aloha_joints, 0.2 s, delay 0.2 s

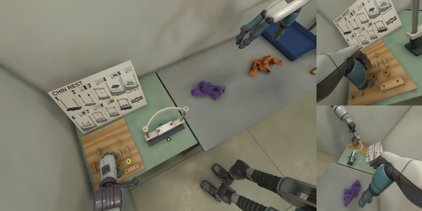R joints 86 82 -46 126 106 -72 -9, 513 -308 436, 0 0 -100, 59 81 0, 119, tips 21 -14 152, 30 130 154, 6 130 155. L joints 82 72 -87 103 56 -33 30, 682 411 57, 3 0 -100, -96 28 -3, 44, tips 21 -26 153, 33 -91 155, 9 -90 154. Torso joints 505. Base. Camera 501 276 837, 28 -29 -91, -75 -66 -2
[1.427, 1.262, -1.527, 1.792, 0.985, -0.573, 0.515, 0.37, 0.021, -0.026, 0.153, 0.033, -0.091, 0.155, 0.009, -0.090, 0.154, 1.502, 1.434, -0.807, 2.207, 1.849, -1.256, -0.158, 1.00, 0.021, -0.014, 0.152, 0.030, 0.130, 0.154, 0.006, 0.130, 0.155, 0.505, 0.000, 0.000, 0.000]

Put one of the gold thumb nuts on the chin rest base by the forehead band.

[1.402, 1.238, -1.553, 1.756, 0.941, -0.525, 0.543, 0.28, 0.021, -0.032, 0.153, 0.033, -0.084, 0.155, 0.009, -0.084, 0.154, 1.504, 1.435, -0.805, 2.208, 1.850, -1.256, -0.158, 1.00, 0.021, -0.014, 0.152, 0.030, 0.130, 0.154, 0.006, 0.130, 0.155, 0.505, 0.000, 0.000, 0.000]
